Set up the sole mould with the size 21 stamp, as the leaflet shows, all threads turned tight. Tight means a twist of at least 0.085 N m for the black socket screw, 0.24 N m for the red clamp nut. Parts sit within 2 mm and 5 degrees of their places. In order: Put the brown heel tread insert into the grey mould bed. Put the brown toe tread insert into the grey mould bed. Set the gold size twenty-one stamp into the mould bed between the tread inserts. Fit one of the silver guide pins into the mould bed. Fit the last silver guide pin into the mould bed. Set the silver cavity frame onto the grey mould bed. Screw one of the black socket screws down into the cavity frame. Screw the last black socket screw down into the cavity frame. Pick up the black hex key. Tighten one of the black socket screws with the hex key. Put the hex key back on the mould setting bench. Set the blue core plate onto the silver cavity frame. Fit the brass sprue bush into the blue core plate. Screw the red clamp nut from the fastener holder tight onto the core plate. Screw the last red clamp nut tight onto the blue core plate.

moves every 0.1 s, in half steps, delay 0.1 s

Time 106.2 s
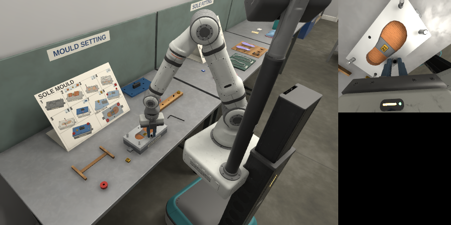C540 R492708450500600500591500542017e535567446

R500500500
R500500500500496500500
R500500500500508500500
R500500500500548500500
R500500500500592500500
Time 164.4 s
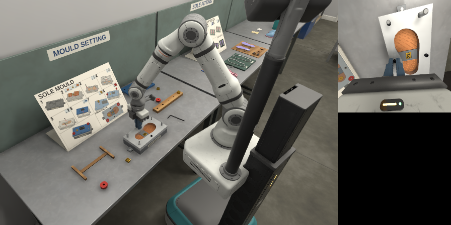C540 R474708464500600500554500416008e526573453

R498500499500618500500
R498500499500618500500
R498500499500618500500
R498500499500618500500
R498500499500618500500
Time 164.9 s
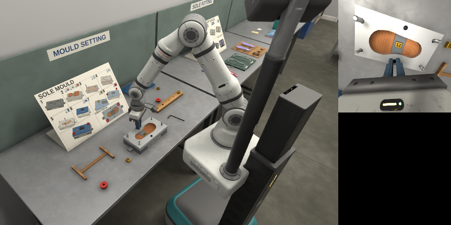C540 R474708464500600500451500413008e526573453

R497500501500618500500
R497500501500618500500
R497500501500618500500
R497500501500618500500
R499500502500618500500
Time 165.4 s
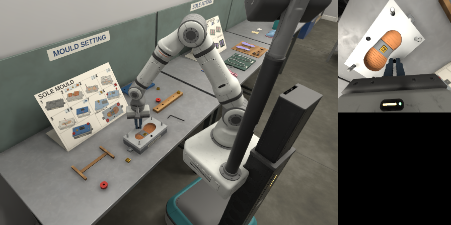C540 R474708464500600500400500503008e526573453

R500500500502612501500
R498500499502572501500
hold
hold
hold
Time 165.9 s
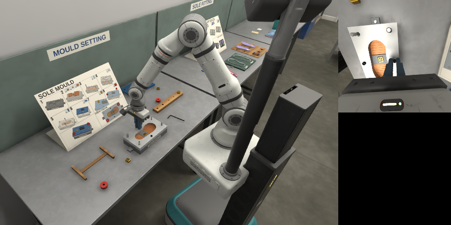C540 R474708464500600500422500562009e526573453

R500500500500500500510
R500500500500500500508
hold
hold
R500494500
R500482500
